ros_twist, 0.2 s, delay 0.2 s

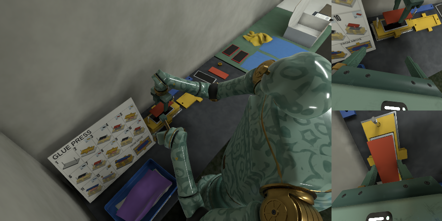R 490 -292 108, 1 0 -100, -86 52 0, 55. L 414 -88 181, 28 -55 -78, -89 -46 1, 110. Base. Camera 315 383 992, 13 -59 -80, -98 -21 0

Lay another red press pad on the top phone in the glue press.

right_twist: {linear: {x: 0.000, y: 0.003, z: -0.091}, angular: {x: 0.00, y: 0.00, z: 0.00}}
right_gripper: {position: 0.041}
left_twist: {linear: {x: 0.000, y: 0.000, z: 0.000}, angular: {x: 0.00, y: 0.00, z: 0.00}}
left_gripper: {position: 0.110}
cmd_vel: {linear: {x: 0.000, y: 0.000}, angular: {z: 0.00}}
